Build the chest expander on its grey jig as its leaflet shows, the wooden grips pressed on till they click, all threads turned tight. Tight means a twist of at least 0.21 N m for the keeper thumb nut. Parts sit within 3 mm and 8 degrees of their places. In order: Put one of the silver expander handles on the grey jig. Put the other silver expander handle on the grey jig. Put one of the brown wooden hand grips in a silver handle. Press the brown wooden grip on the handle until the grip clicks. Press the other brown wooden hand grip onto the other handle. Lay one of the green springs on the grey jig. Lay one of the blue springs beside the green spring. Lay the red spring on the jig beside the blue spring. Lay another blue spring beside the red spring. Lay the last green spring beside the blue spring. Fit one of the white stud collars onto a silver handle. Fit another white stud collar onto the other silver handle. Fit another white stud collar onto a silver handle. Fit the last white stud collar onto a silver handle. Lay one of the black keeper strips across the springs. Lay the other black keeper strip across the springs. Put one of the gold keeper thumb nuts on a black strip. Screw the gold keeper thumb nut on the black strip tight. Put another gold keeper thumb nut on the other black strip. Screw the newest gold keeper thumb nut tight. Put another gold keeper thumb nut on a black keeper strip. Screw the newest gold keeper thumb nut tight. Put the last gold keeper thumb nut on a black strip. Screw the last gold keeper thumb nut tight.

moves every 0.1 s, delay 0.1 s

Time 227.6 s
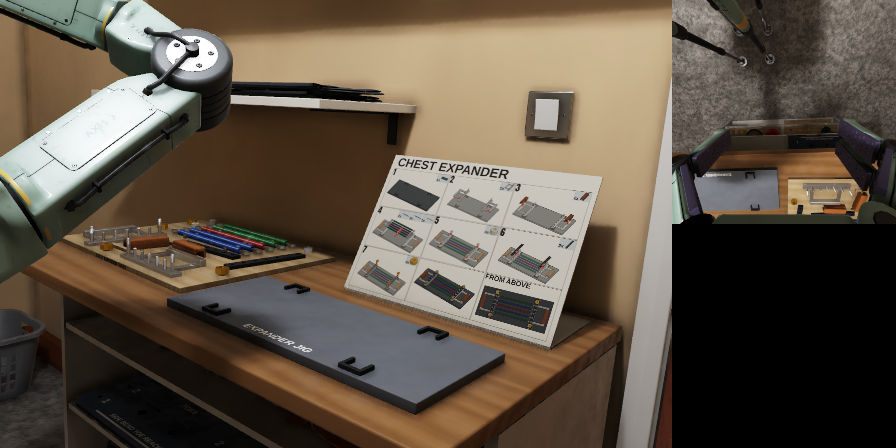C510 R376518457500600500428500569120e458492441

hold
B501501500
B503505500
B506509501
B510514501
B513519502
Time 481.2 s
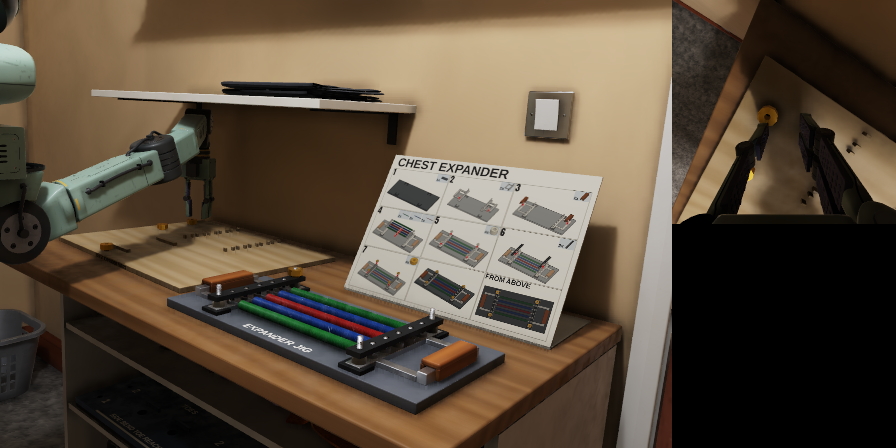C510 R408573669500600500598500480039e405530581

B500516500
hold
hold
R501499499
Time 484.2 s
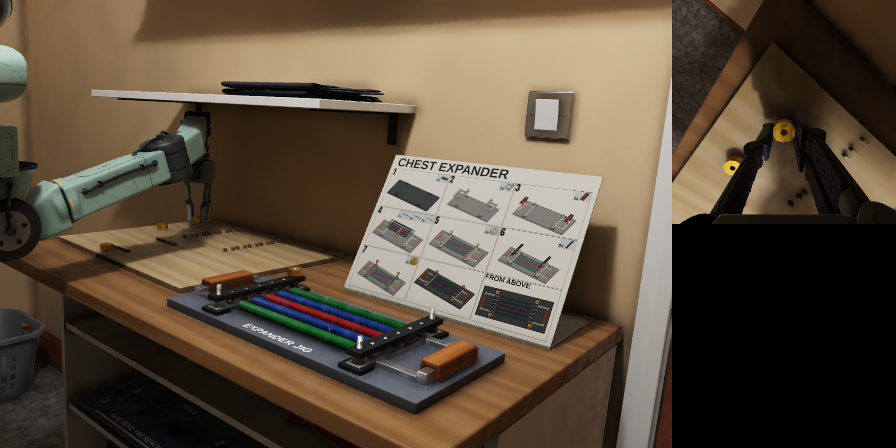C510 R410574665501600501600499496025e414529575

R531496454499486501500
R530496455499486501500
R531498454499486500500
R531499454500486500500
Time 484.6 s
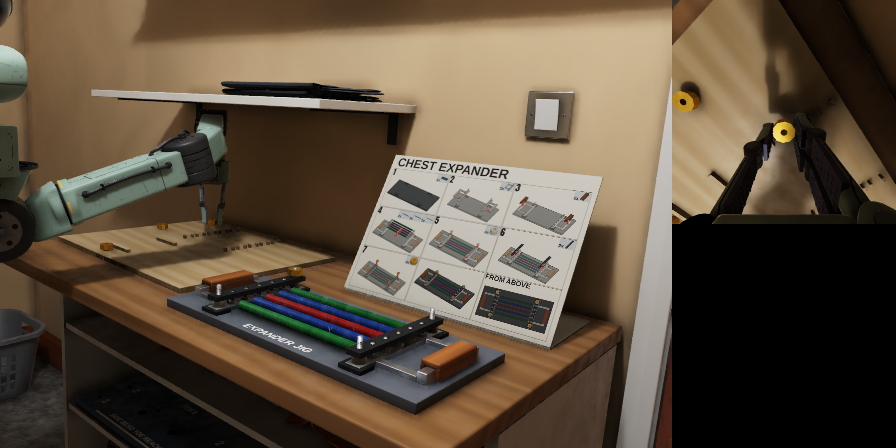C510 R424572646500600500598500517025e430527557

R531499453500486500500
R530498453499486501500
R529499454499486501500
R530500454499486500500
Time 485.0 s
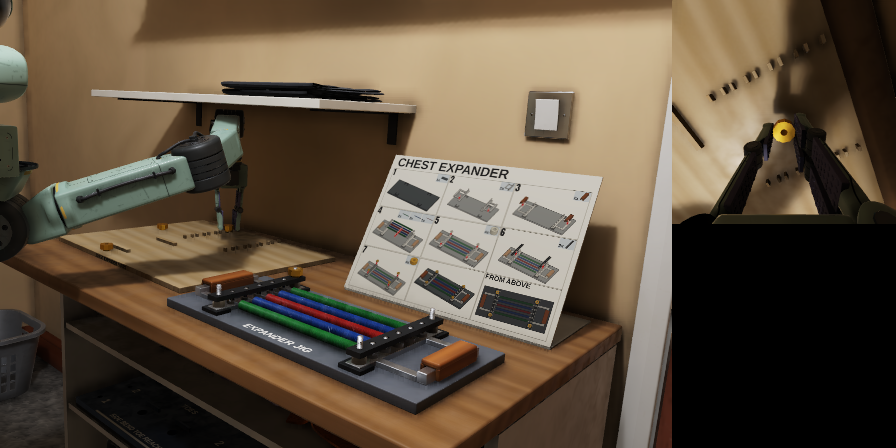C510 R438571626500600501593500538025e440527537

R529500454499486500500
R530500452499486500500
R528499454500486500500
R528500453500486500500
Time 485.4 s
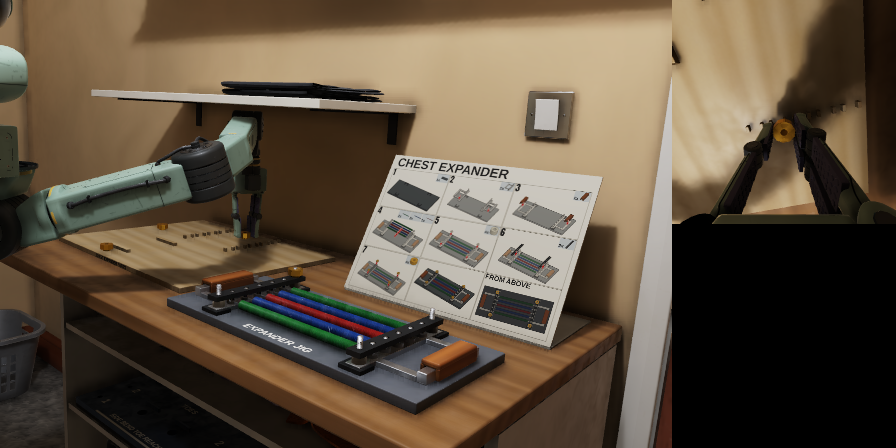C510 R452572606500600500582500557025e445529518

R528500452499486500500
R528500452499486500500e496499462
R527501453499486500500e493494463
R527502453500486500500e493499465
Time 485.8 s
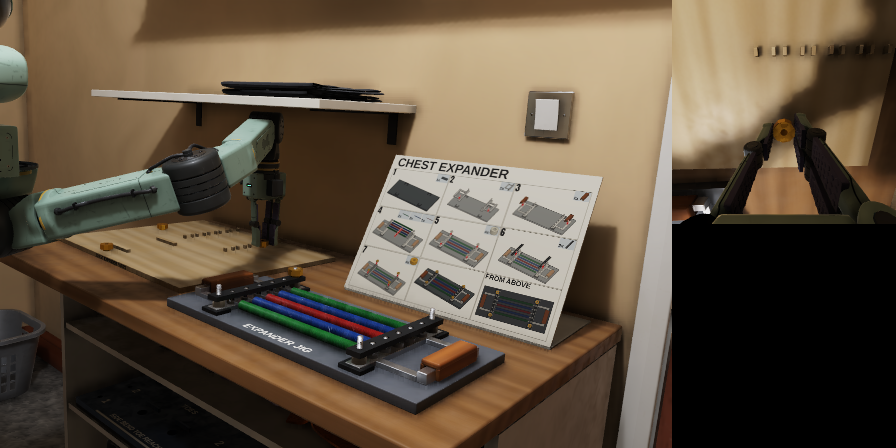C510 R465572586500600500568500573025e445530500

R527502453500486500500e493504467
R526502452499487500500
R526502451499487500500
R525502452500486500500e488495472
